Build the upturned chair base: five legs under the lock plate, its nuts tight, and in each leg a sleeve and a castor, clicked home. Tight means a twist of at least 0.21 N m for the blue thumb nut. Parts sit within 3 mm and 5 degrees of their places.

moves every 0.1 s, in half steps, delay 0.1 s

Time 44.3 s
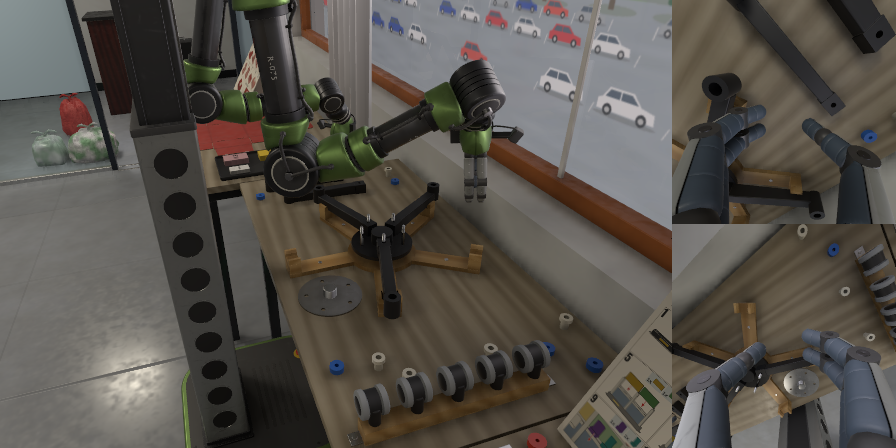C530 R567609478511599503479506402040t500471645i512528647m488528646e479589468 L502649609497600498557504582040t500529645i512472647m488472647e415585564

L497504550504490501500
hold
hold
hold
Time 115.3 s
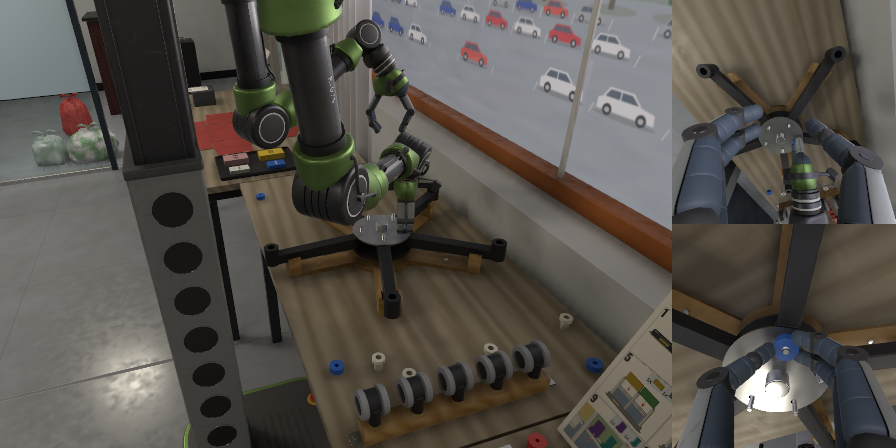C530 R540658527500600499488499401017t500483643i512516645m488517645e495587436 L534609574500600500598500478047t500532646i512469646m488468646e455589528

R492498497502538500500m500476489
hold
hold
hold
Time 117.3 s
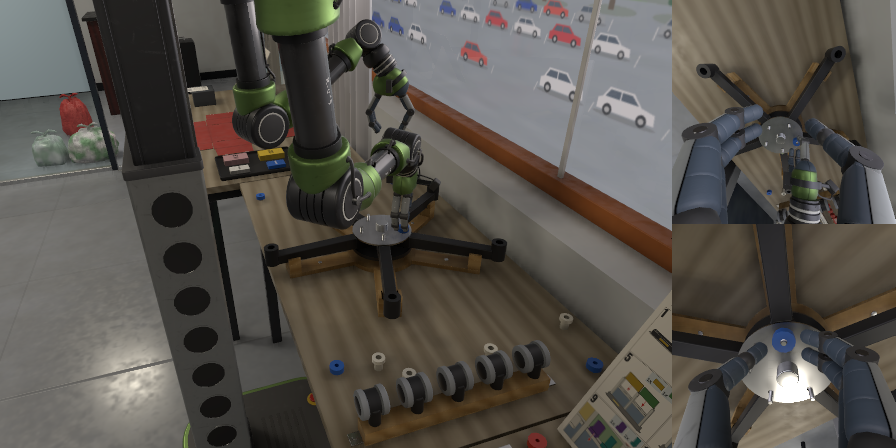C530 R540653526500600500466500406037t500473645i512526646m488527647e493588433 L534609573500600500598500478047t500532646i512469646m488468646e455589528

R560478424500516500500
R577494400500524502500
R588504386500530500500
R591510378498536500500
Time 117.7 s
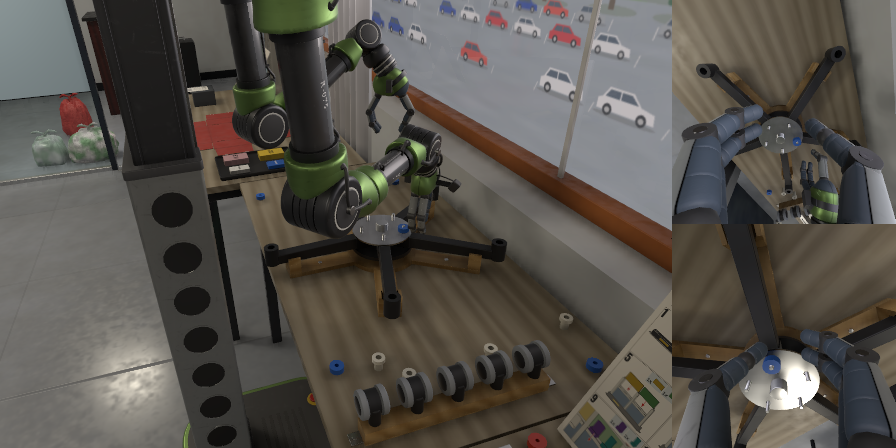C530 R551650513500600500456500410037t500473645i512526646m488527647e492588428 L534609573500600500598500478047t500532646i512469646m488468646e455589528

R593512376498540498500
R593514374496540497500
R593516376498538498500
R593518376498534498500
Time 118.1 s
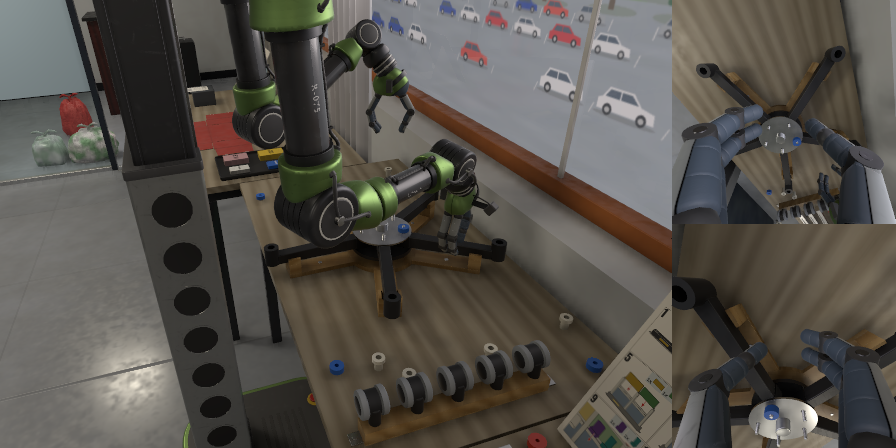C530 R567652492500600500437500422037t500473645i512526646m488527647e490589424 L534609573500600500598500478047t500532646i512469646m488468646e455589528

R595520377498532498500
R595518375498530500500
R595518375498530500500
R595518377500530498500
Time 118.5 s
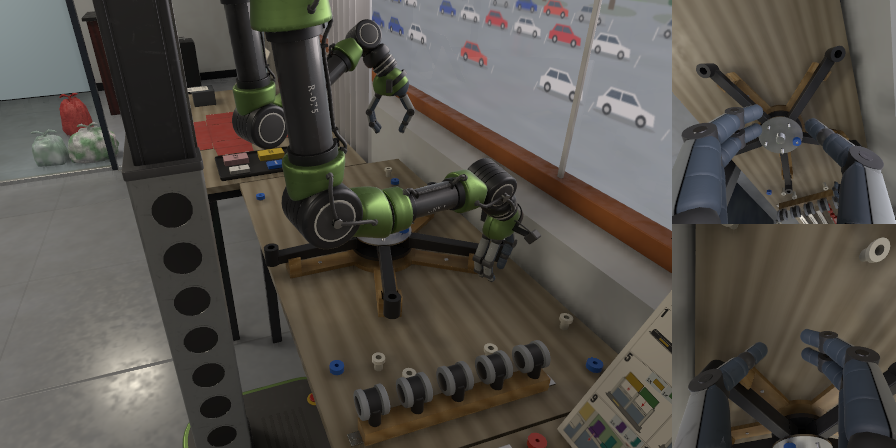C530 R584655470499600500423499436037t500473645i512526646m488527647e492589424 L534609573500600500598500478047t500532646i512469646m488468646e455589528

R595518377498530498500
R595518377498532498500
R595518377498532498500
R593518378498530500500
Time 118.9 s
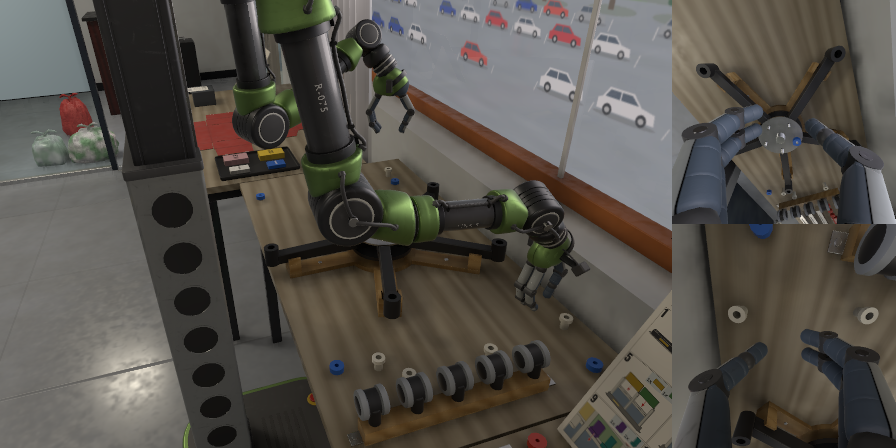C530 R601659449500600500413500451037t500473645i512526646m488527647e501588424 L534609573500600500598500478047t500532646i512469646m488468646e455589528

R590516382498528500500
R578512398500524500500
R558508422500520498500
R536504449498512498500
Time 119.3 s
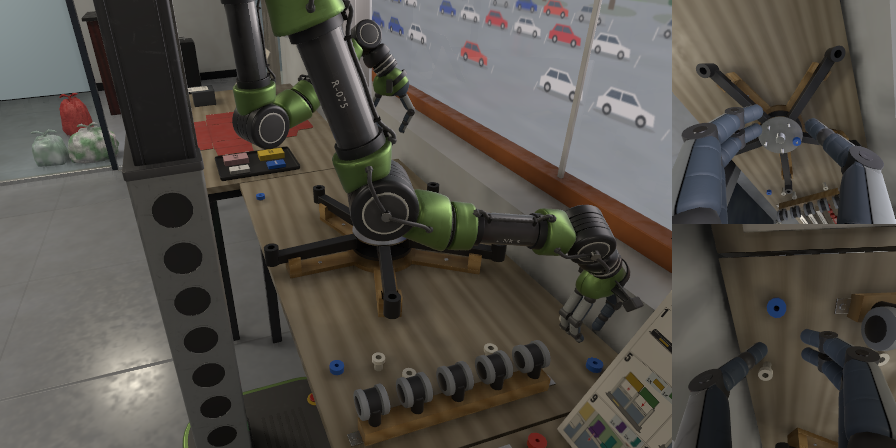C530 R616662430499600500406499466037t500473645i512526646m488527647e515585422 L535609573500600500598500478047t500532646i512469646m488468646e455589528

R516502474498506498500
hold
hold
hold
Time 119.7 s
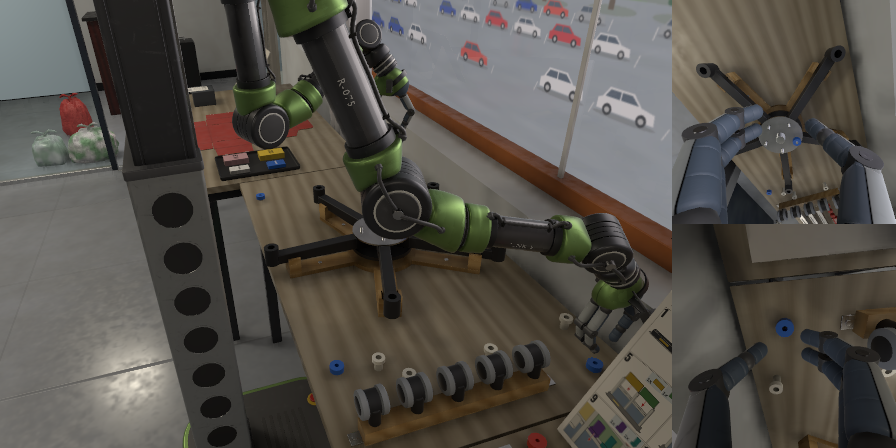C530 R620662425500600500405500470037t500473645i512526646m488527647e519583421 L534609573500600500598500478047t500532646i512469646m488468646e455589528

hold
hold
R498498502
R498498502
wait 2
R498516498t500498500i500502500m500501500
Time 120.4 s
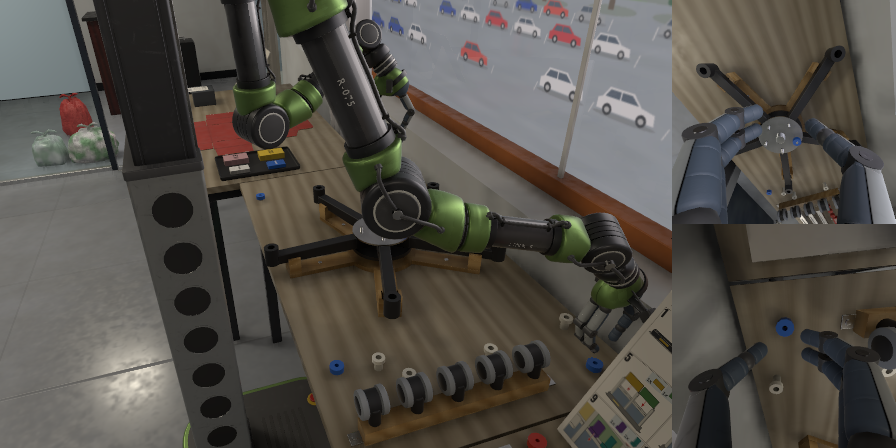C530 R619662425500600500405500470037t500473645i512526646m488527647e519583421 L534609573500600500598500478047t500532646i512469646m488468646e455589528

R499534496
R497556495
R499566496
R498562498
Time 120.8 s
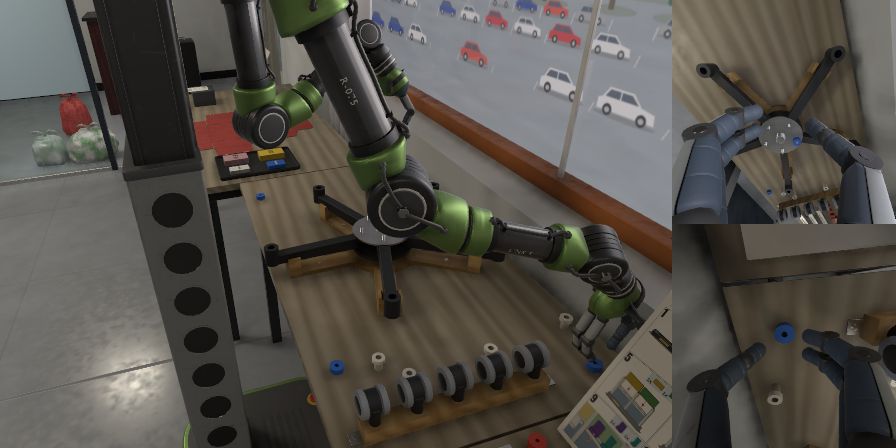C530 R619669425500600500405500470040t500471645i512528646m488527647e521582421 L534609573500600500598500478047t500532646i512469646m488468646e455589528

R498550498
R498528500
R496512499
hold
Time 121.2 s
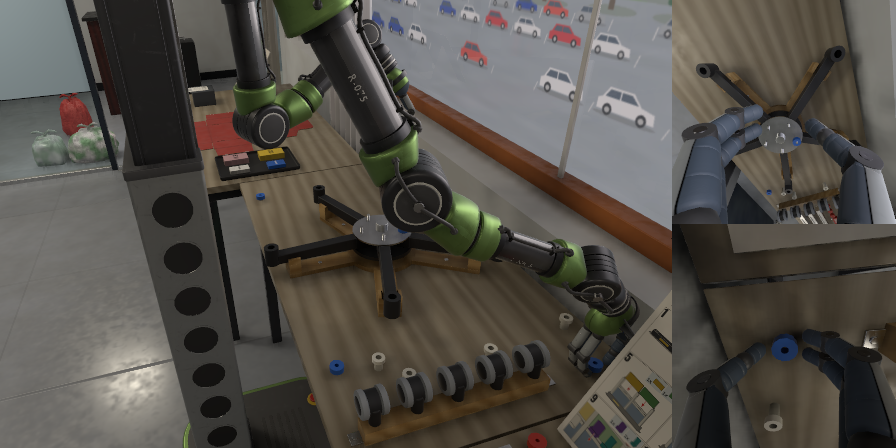C530 R619677425500600500405500470040t500471645i512528646m488527647e526580420 L535609573500600500598500478047t500532646i512469646m488468646e455589528

hold
Rt500504500i500496500m500495500
Ri500495500m500494500
Rt500504500
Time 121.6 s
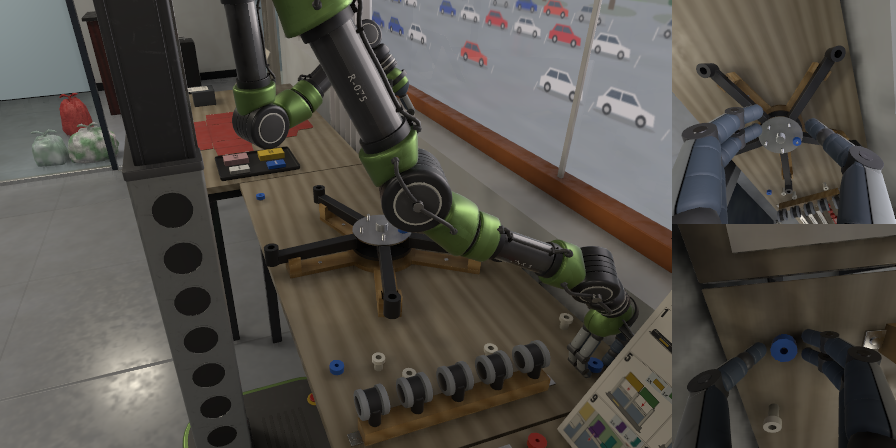C530 R619677425500600500405500470037t500473645i512527646m488526647e526580420 L534609573500600500598500478047t500532646i512469646m488468646e455589528

Rt500504500i500495500m500494500
Rt500504500i500495500m500494500
Rt500504500i500495500m500494500
Rt500504500i500495500m500494499
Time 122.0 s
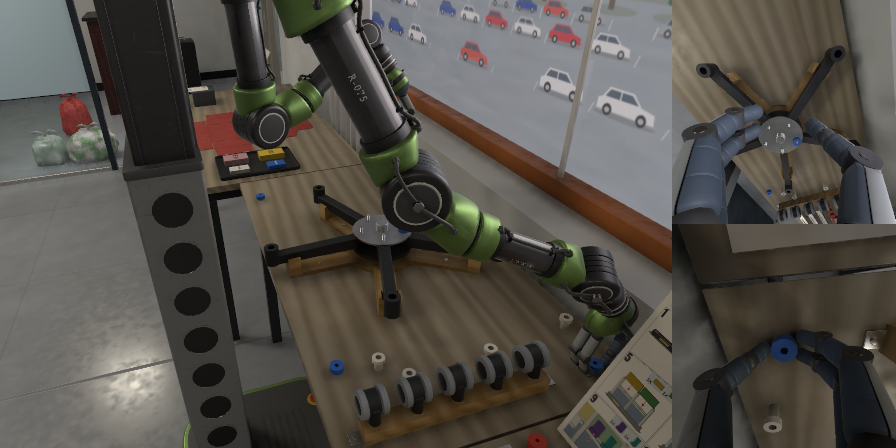C530 R619677425500600500405500470025t500477645i512521646m488519647e526580420 L534609573500600500598500478047t500532646i512469646m488468646e455589528

Rt500499500i500495500m500499499
Rt500499500i500495500
Ri500495500
Rt500501500i500500499
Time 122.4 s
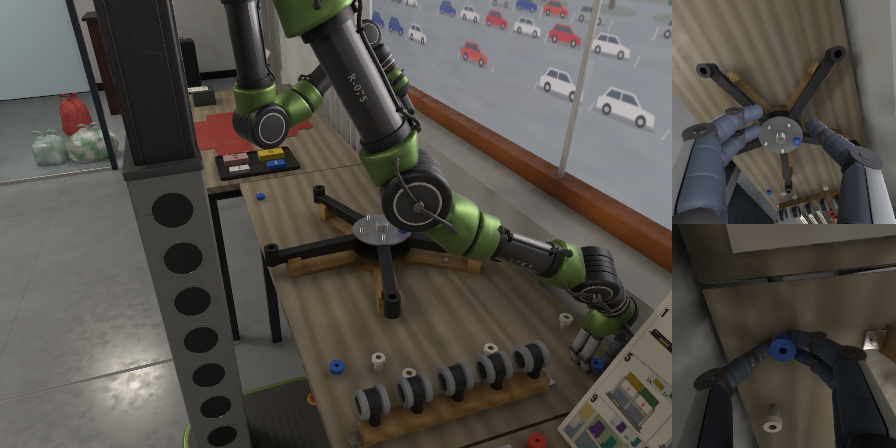C530 R619677425500600500405500470023t500477646i512516647m488517646e526580420 L534609573500600500598500478047t500532646i512469646m488468646e455589528

Rt500506498i500498499m500496499
Rt500509497i500496498m500494498
Rt500506498i500496499m500496499
R498494500t500506498i500495498m500495498
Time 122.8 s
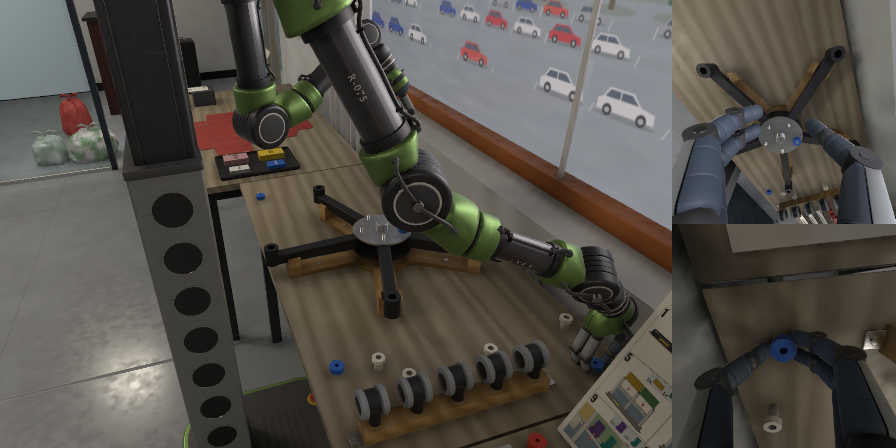C530 R619677425500600500405500470020t500479645i512516646m488517646e526580420 L534609573500600500598500478047t500532646i512469646m488468646e455589528

R498480500t500507498i500494498m500493498
R498462500i500493498
R498450500
R498448500
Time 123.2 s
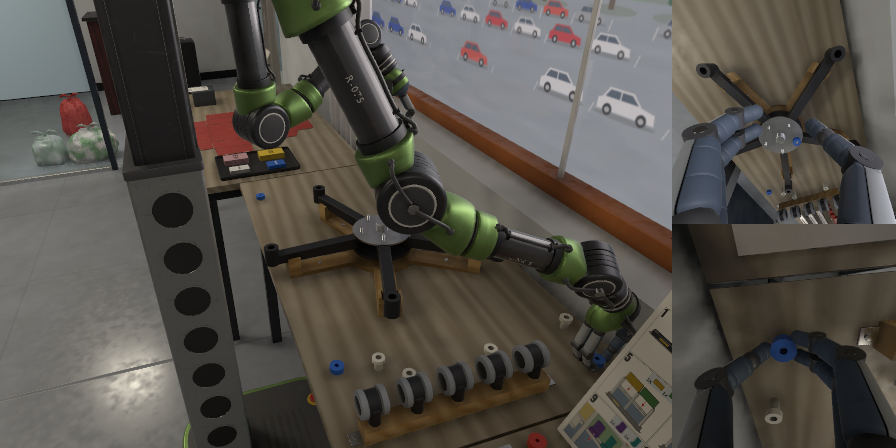C530 R619674425500600500405500470020t500479645i512515646m488516646e525581421 L534609573500600500598500478047t500532646i512469646m488468646e455589528

R498462500
hold
hold
hold
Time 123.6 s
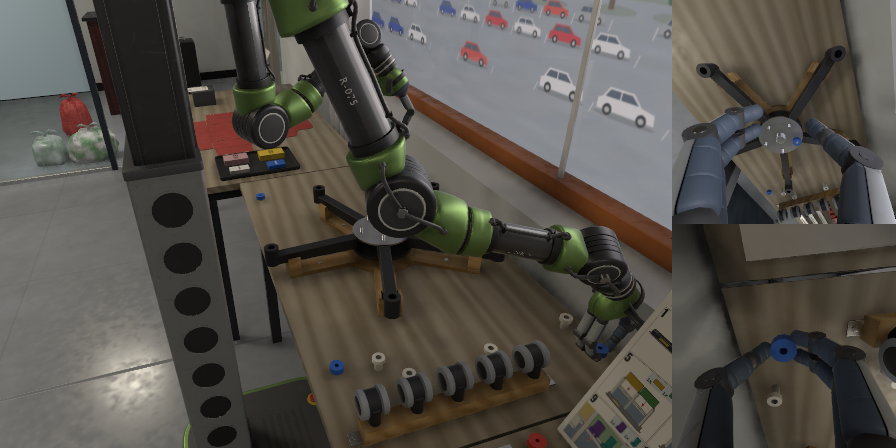C530 R619668425500600500405500470020t500479645i512515646m488516646e521582421 L534609573500600500598500478047t500532646i512469646m488468646e455589528

hold
R486494514500496500500
R469490530500490500500
R443484556500478500500
R420480577500470500500
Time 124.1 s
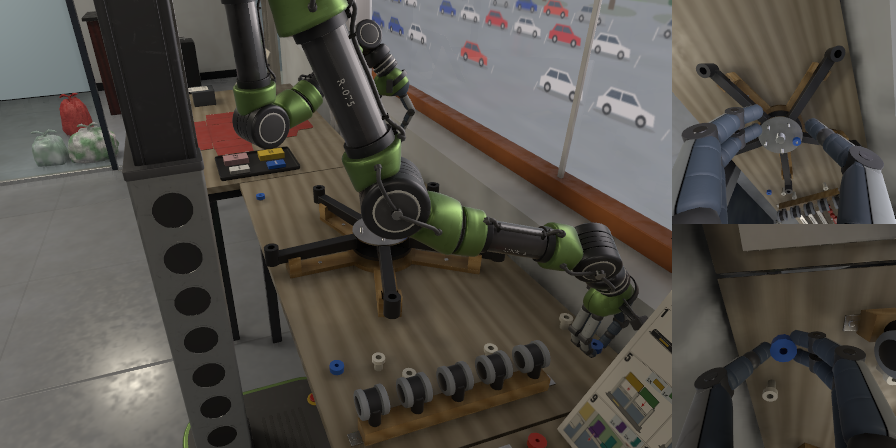C530 R616667428500600500406500466020t500479645i512515646m488516646e519583421 L535609573500600500598500478047t500532646i512469646m488468646e455589528

R403476593500464500500
R394474602500460500500t500508498i500493498m500493498
R390472605500458500500t500510497i500492497m500491497
R389472607502458502500t500511497i500491497
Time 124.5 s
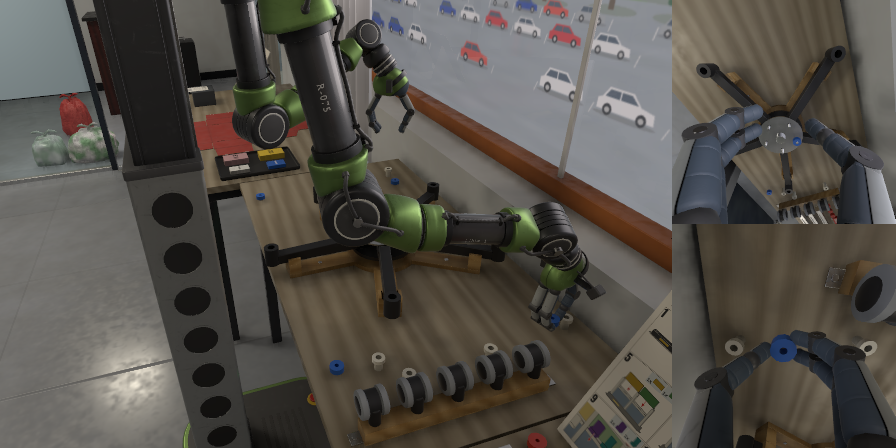C530 R600663444500600499415500447019t500479645i512515646m488516646e504587423 L534609573500600500598500478047t500532646i512469646m488468646e455589528

R389472607502458502500m500491497
R389472607502456502500m500490497
R389472607502456500500
R389472607502458500500
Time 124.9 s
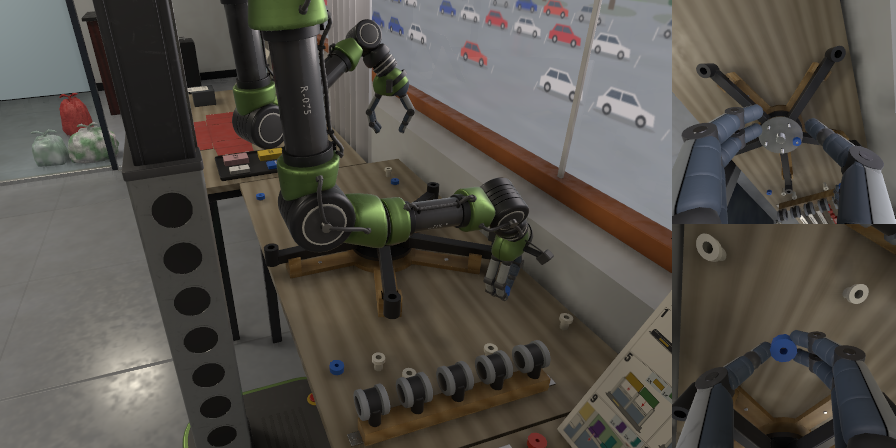C530 R581658462500600499432499427019t500480645i512515646m488516646e489589422 L534609573500600500598500478047t500532646i512469646m488468646e455589528

R389474607502458502500
R389474609502458502500
R391474609502458502500
R389474607502458502500
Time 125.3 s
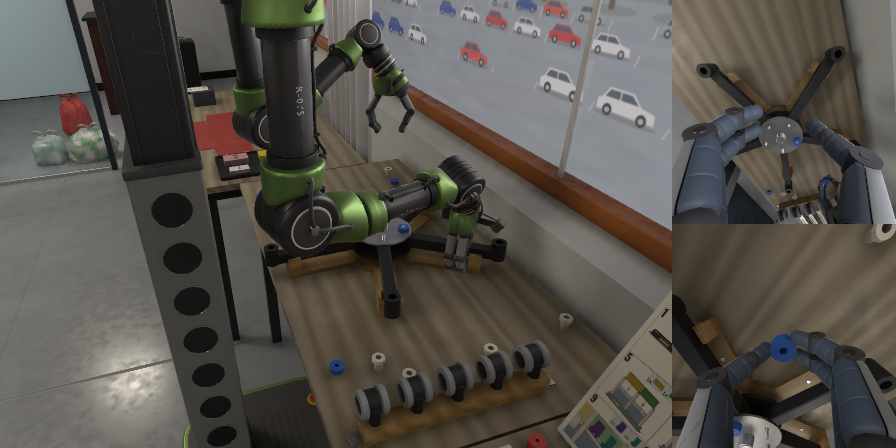C530 R562654481500600499452499412019t500480645i512515646m488516646e482589418 L534609573500600500598500478047t500532646i512469646m488468646e455589528

R389474607502458502500
R389474609502458502500
R391476607502458502500
R395480606502458502500
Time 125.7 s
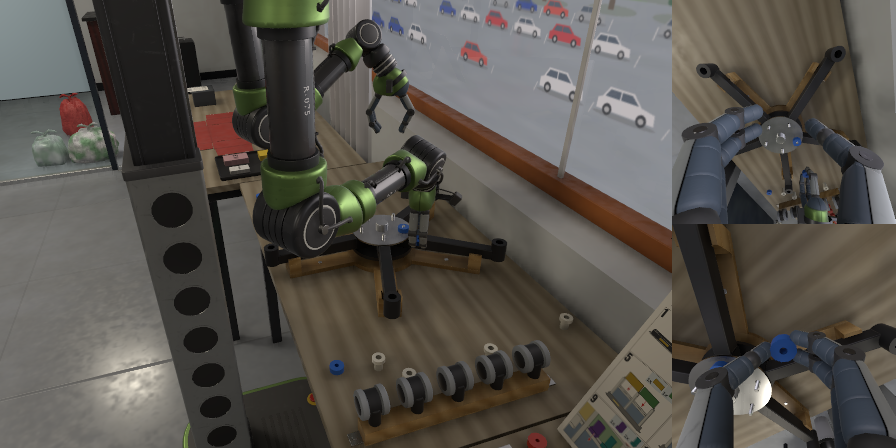C530 R543649499500600499476499403019t500480645i512515646m488516646e483589416 L534609573500600500598500478047t500532646i512469646m488468646e455589528

R408490590502464502500
R427502572502472502500
R455518544502484500500
R476526523502492500500
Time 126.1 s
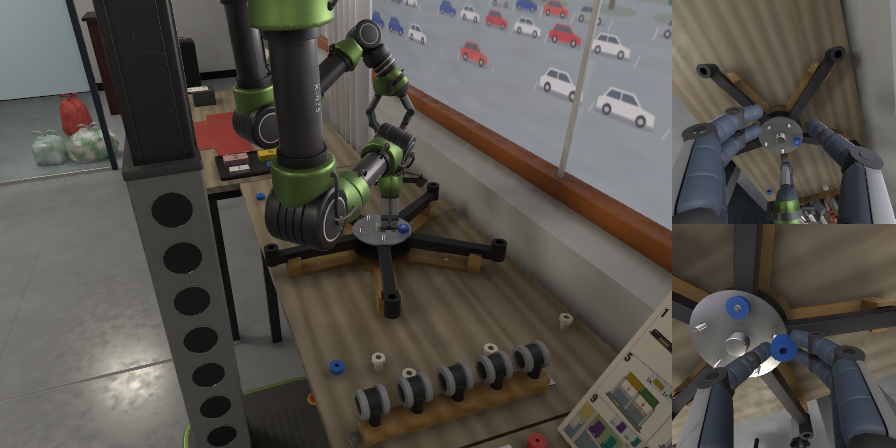C530 R528648514500600499496499400019t500480645i512515646m488516646e486589420 L534609573500600500598500478047t500532646i512469646m488468646e455589528

R491524507t500507498i500494498m500493497
hold
hold
hold
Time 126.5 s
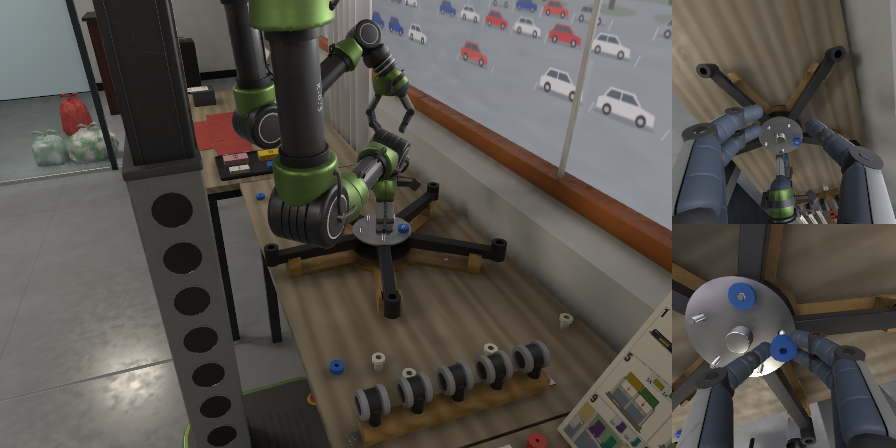C530 R526652516500600499498499400019t500479645i512515646m488516646e487589422 L534609573500600500598500478047t500532646i512469646m488468646e455589528

hold
hold
hold
R499498496
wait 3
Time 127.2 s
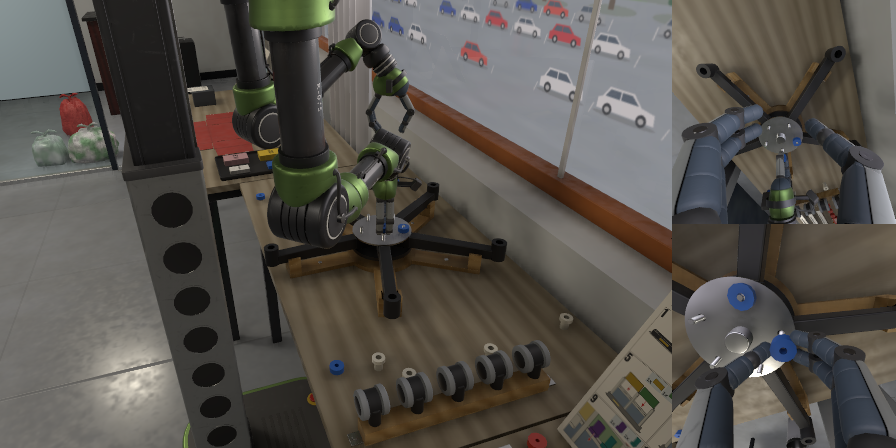C530 R526652516500600500498500400019t500479645i512515646m488516646e487589421 L534609573500600500598500478047t500532646i512469646m488468646e455589528

R502502500
R504506503
R504514503
R500522500
R498528500
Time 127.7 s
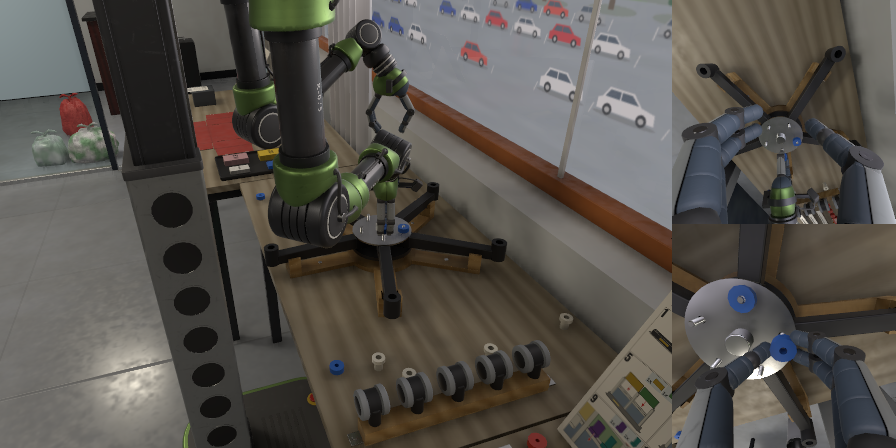C530 R526653516500600499498499400019t500479645i512515646m488516646e487589422 L534609573500600500598500478047t500532646i512469646m488468646e455589528

R498528500
R498520500
hold
hold
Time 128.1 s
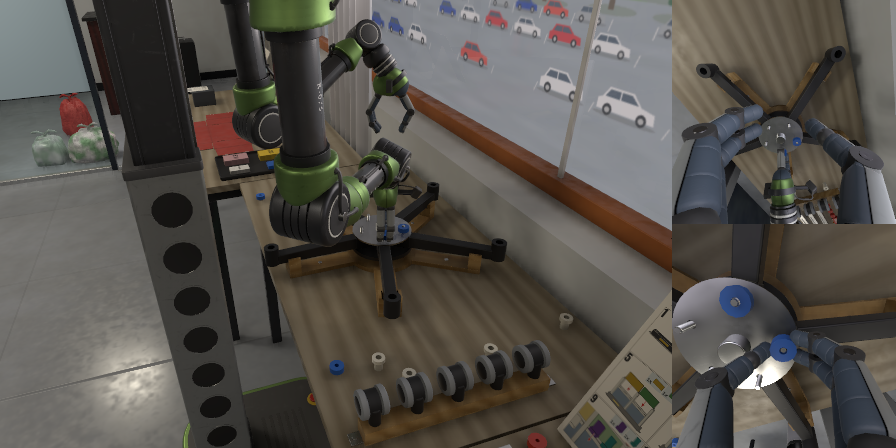C530 R526658516500600499498499400019t500479645i512515646m488516646e488589423 L534609573500600500598500478047t500532646i512469646m488468646e455589528

Rt500508497i500493497m500492497
Rt500510497i500492497m500491497
Rt500511497i500491497m500490497
Rt500505499i500495499m500495499
Rt500499500i500500501m500500501
Rt500498500i500501500m500501500
Rt500497500i500503500m500503500
Rt500496500i500504499m500504499
Rt500493500i500510500m500509500
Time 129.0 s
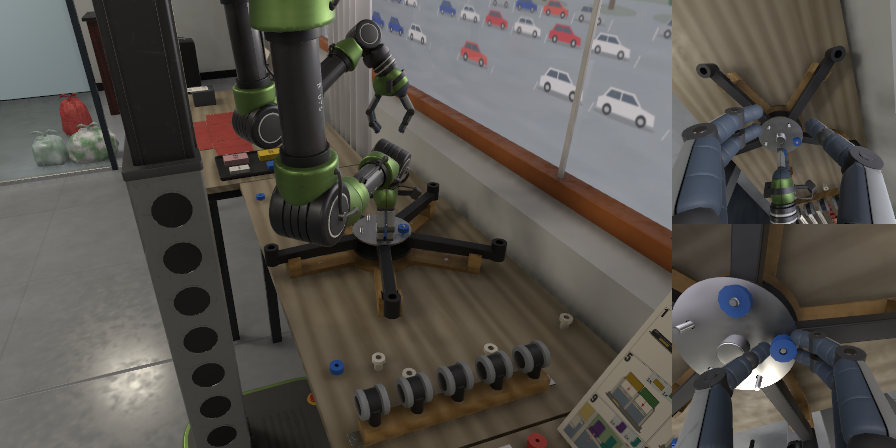C530 R526658516500600500498499400023t500477645i512516646m488517646e488589423 L534609573500600500598500478047t500532646i512469646m488468646e455589528

Rt500495500i500509500
Rt500498500
hold
hold
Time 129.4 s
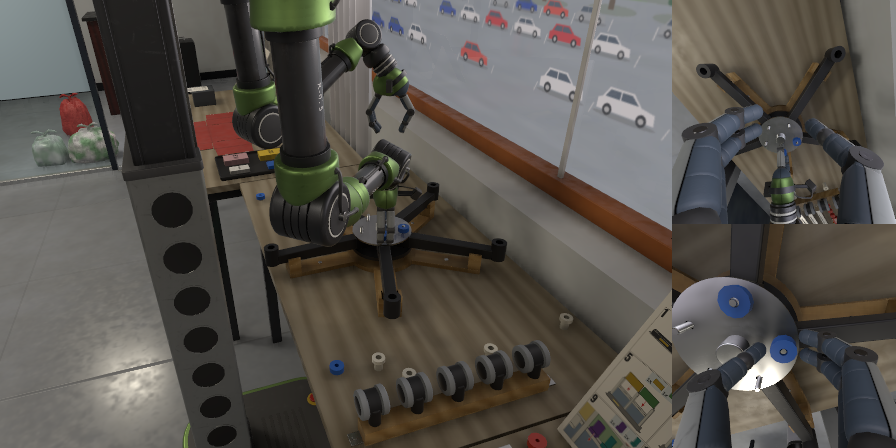C530 R526658516500600500498499400037t500471645i512525646m488525646e488589423 L534609573500600500598500478047t500532646i512469646m488468646e455589528

R499498494m500501500
R500496486
R507496481
R519496479
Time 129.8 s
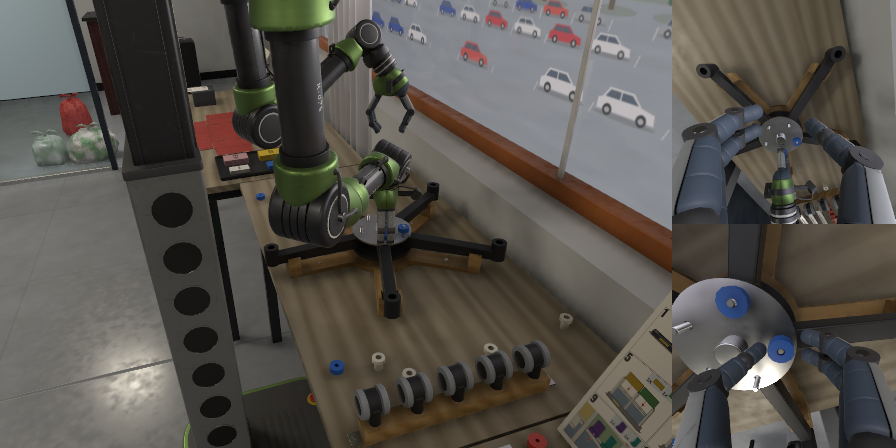C530 R527658515500600500498500400038t500472645i512526646m488527646e487589422 L534609573500600500598500478047t500532646i512469646m488468646e455589528

R526498474
R526500463t500502500
R511500453
R493500448t500505500
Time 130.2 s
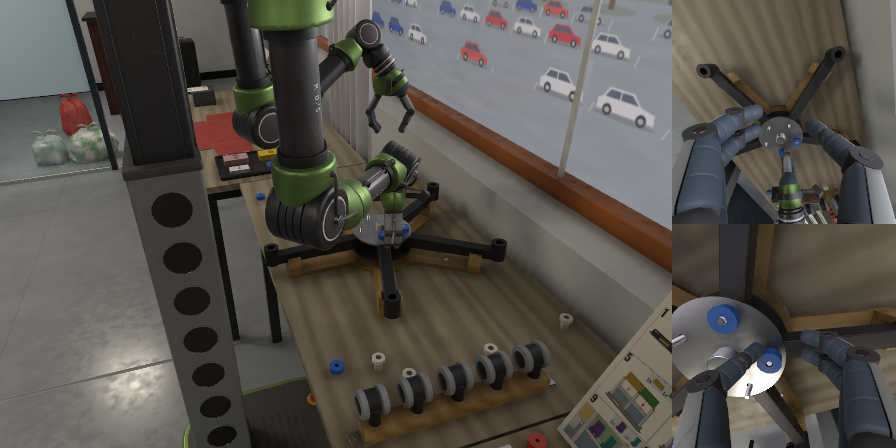C530 R531657511500600500498500400041t500469646i512526646m488527646e487589421 L534609574500600500598500478047t500532646i512469646m488468646e455589528

R472500455
R454500471
R442500494t500504499
R448500521
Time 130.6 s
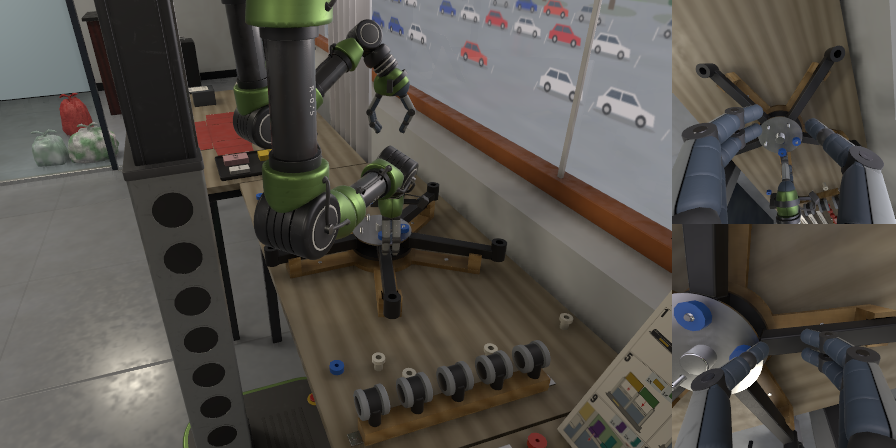C530 R527657504500600500497500400034t500476645i512527646m488527646e483588414 L535609573500600500598500478047t500532646i512469646m488468646e455589528

R466502537t500497500
R489502549t500495501
R509500546t500493501
R528500541t500491502
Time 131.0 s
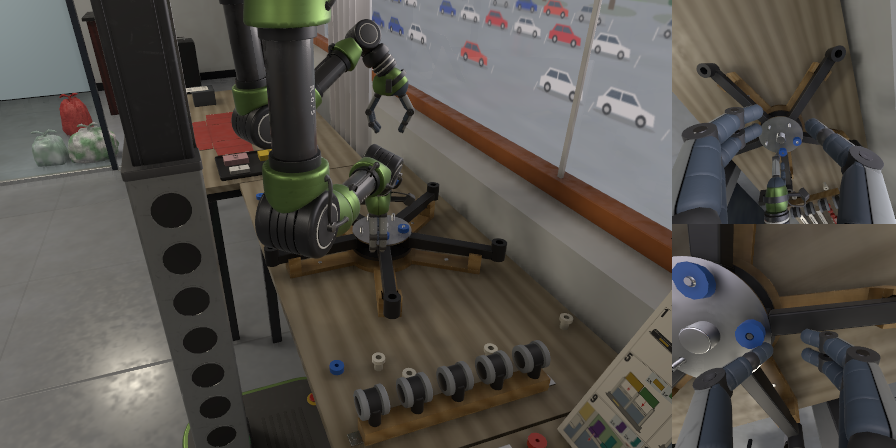C530 R521658509500600499498499400031t500479644i512527646m488527646e484588415 L534609573500600500598500478047t500532646i512469646m488468646e455589528

R543498526t500490502
R557496510t500489502
R551500485
R535500469
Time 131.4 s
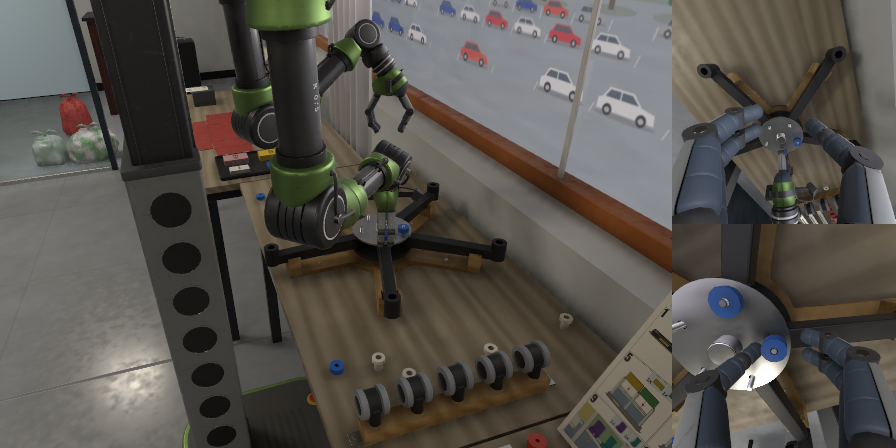C530 R528657514500600499499499400043t500467646i512527646m488527646e487589421 L534609574500600500598500478047t500532646i512469646m488468646e455589528

R513500455t500503500
R493498450t500505499
R474498458
R456500469t500507499
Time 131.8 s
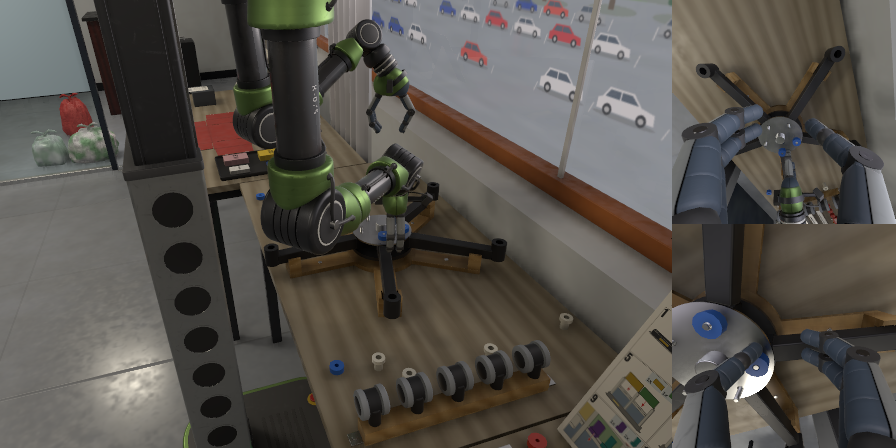C530 R531657507500600500498500400043t500467646i512527646m488527646e485589418 L535609573500600500598500478047t500532646i512469646m488468646e455589528

R443502492
R445502518
R462502537t500498501
R485500548t500496501
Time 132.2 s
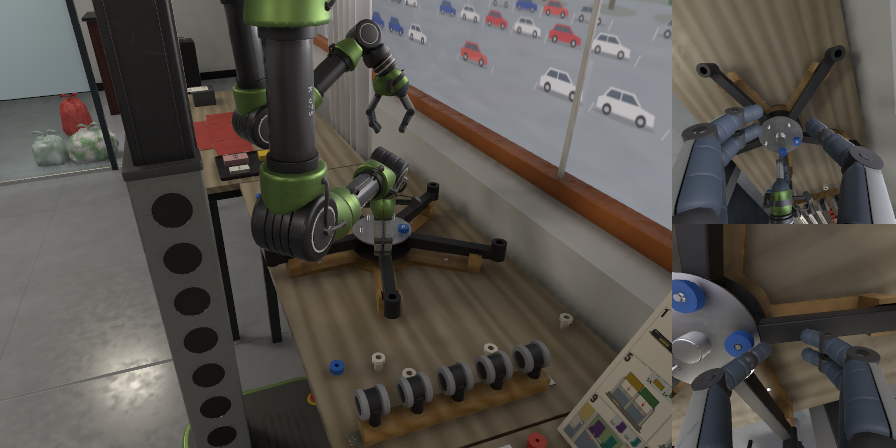C530 R523658505500600500498500400033t500477644i512527646m488527646e482588413 L534609573500600500598500478047t500532646i512469646m488468646e455589528

R507500548t500494501
R526500542t500492502
R540498528t500491502
R555496512t500490502
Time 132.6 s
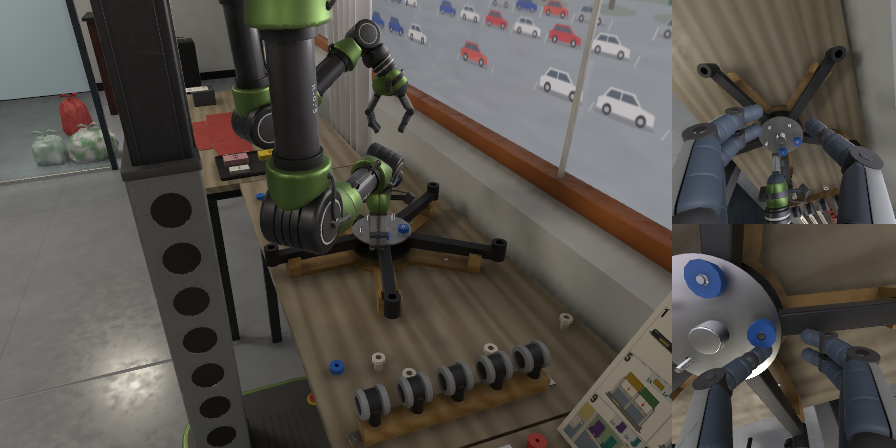C530 R522658512499600499499499400034t500476645i512527646m488527646e485589418 L534609573500600500598500478047t500532646i512469646m488468646e455589528

R552500489t500496500
R539500471
R518500458t500502500
R497498451t500504500
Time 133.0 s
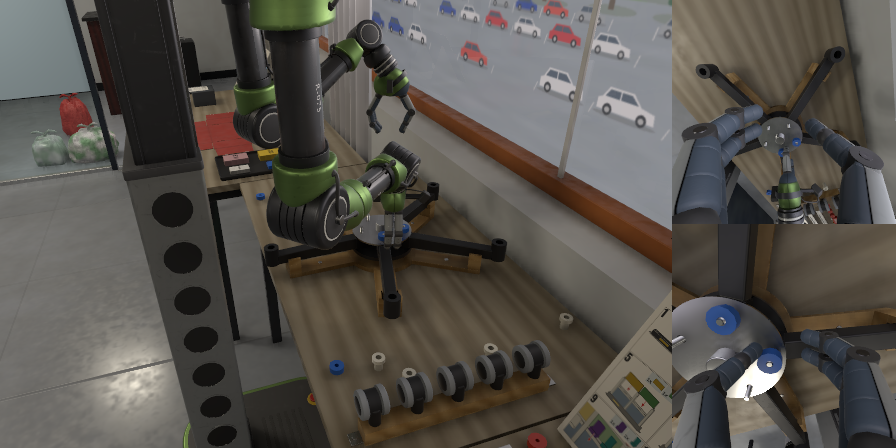C530 R531658511499600499498499400043t500467646i512527646m488527646e487589421 L535609574500600500598500478047t500532646i512469646m488468646e456589528

R476498456t500505499
R458500468t500506499
R445502488t500507499
R443502514
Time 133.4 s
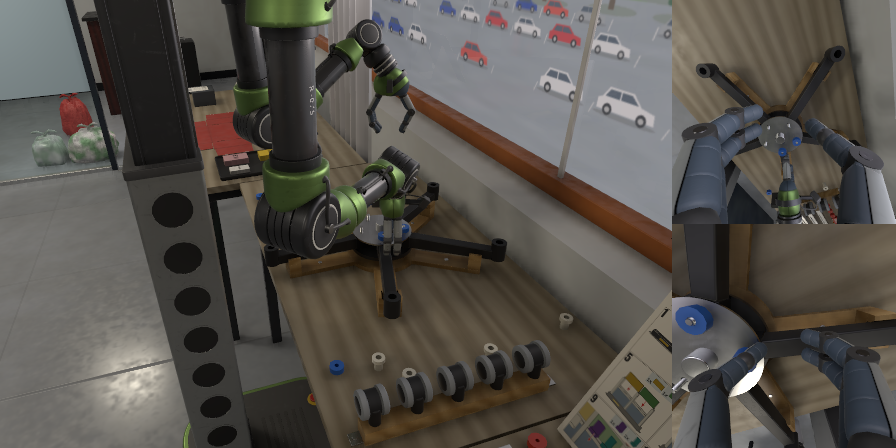C530 R528658504500600500497500400035t500474645i512527646m488527646e483588415 L535609573500600500598500478047t500532646i512469646m488468646e455589528

R459502534
R481500548t500496501
R505500549t500494501
R524500544t500492501
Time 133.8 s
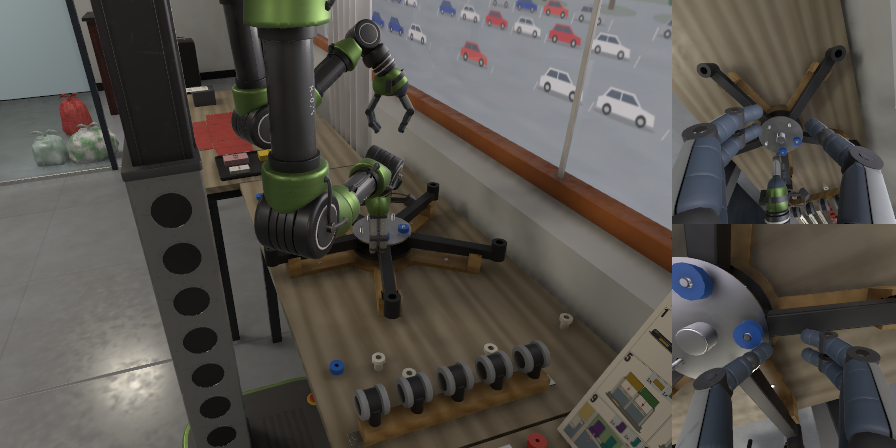C530 R521658509500600499498499400031t500479644i512527646m488527646e484588414 L534609573500600500598500478047t500532646i512469646m488468646e455589528

R538498532t500491502
R552496516t500489502
R555500494t500494501
R540500474t500499500
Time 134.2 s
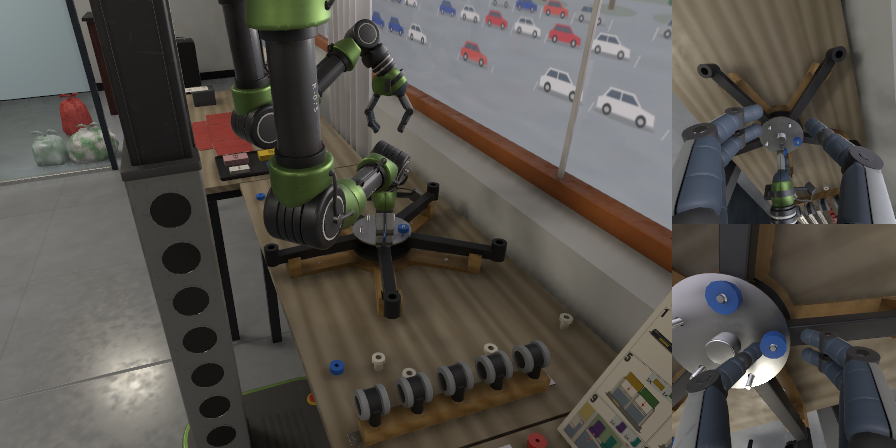C530 R527658514500600499499499400042t500467646i512527646m488527646e487589421 L534609574500600500598500478047t500532646i512469646m488468646e455589528

R522500459t500502500
R501498452t500504499
R478498456t500505499
R461500466t500506499
